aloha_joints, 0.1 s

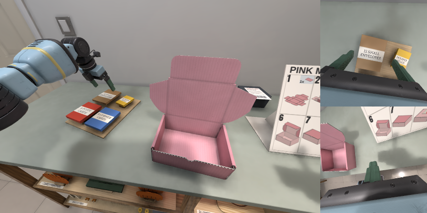R joints 153 90 -84 133 105 -89 50, 394 -358 180, 44 20 -87, -1 -97 -23, 0. L joints 130 31 -83 38 88 -83 -9, 744 374 98, 30 -9 -95, -27 -96 0, 110. Torso joints 307. Base. Camera 231 11 382, 79 10 -60, 12 -99 0
[2.269, 0.548, -1.441, 0.671, 1.537, -1.445, -0.154, 1.00, 2.679, 1.578, -1.467, 2.318, 1.828, -1.550, 0.872, 0.00, 0.307, 0.000, 0.000, 0.000]

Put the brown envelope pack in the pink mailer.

[2.249, 0.562, -1.478, 0.688, 1.563, -1.402, -0.151, 1.00, 2.681, 1.574, -1.464, 2.316, 1.830, -1.552, 0.874, 0.00, 0.306, 0.000, 0.000, 0.000]
